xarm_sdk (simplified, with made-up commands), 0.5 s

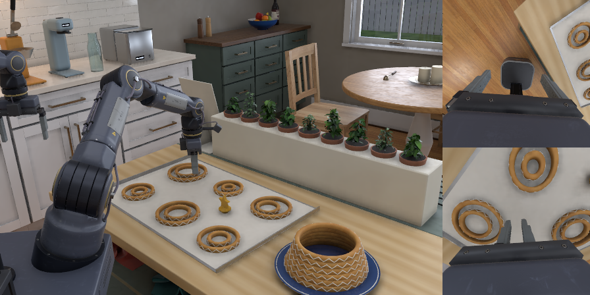R 567 -453 74, 0 0 -100, -100 -6 0, 22. L 443 49 275, 0 0 -100, 0 -100 0, 110. Base. Camera -877 -462 728, 93 -5 -37, -8 -100 -4
right.set_servo_cartesian([566.7, -452.5, 74.4, 179.8, 0.0, -86.8])
right.set_gripper_position(169)
left.set_servo_cartesian([443.3, 49.2, 275.1, -179.9, 0.1, 0.0])
left.set_gripper_position(850)
base.move(0.0, 0.0, 0.0)

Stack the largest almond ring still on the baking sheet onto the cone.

right.set_servo_cartesian([611.5, -429.0, 53.3, 179.9, -0.2, -85.0])
left.set_servo_cartesian([443.2, 49.4, 275.1, -179.9, 0.1, 0.0])
